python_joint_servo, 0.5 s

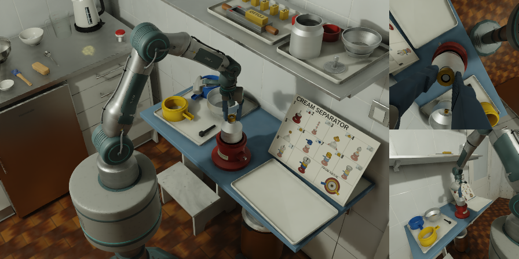R joints -2 23 108 0 50 -51, 536 20 240, -1 -1 -100, -80 60 0, 34. Torso joints 268. Base. Camera -201 -1200 1449, 32 67 -67, 89 -46 -4
arm.servo_j([-0.041, 0.400, 1.877, -0.008, 0.871, -0.885])
arm.gripper.move(0.034)
torso.move(0.268)
base.move(0.000, 0.000, 0.000)

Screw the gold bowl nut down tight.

arm.servo_j([-0.046, 0.430, 1.826, 0.010, 0.884, 0.247])
arm.gripper.move(0.024)
